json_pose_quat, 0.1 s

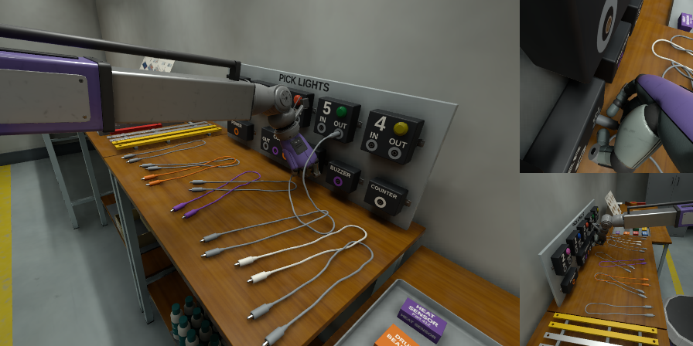R 878 -42 53, 46 32 -83, -3 -93 -37, 6, tips 18 30 104, 18 66 105, 7 34 81, -9 31 76, -18 31 66. Base. Camera 310 -461 390, 61 65 -46, 75 -66 6
{"arm": {"position": [0.878, -0.042, 0.053], "rotation": [0.182, -0.954, 0.059, -0.230], "gripper": 0.006, "thumb": [0.018, 0.030, 0.104], "index": [0.018, 0.066, 0.105], "middle": [0.007, 0.034, 0.081], "ring": [-0.009, 0.031, 0.076], "little": [-0.018, 0.031, 0.066]}, "base": [0.000, 0.000, 0.000]}

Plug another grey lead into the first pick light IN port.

{"arm": {"position": [0.860, -0.044, 0.059], "gripper": 0.005, "index": [0.018, 0.066, 0.106], "middle": [0.006, 0.035, 0.084], "ring": [-0.009, 0.031, 0.078], "little": [-0.018, 0.032, 0.070]}}
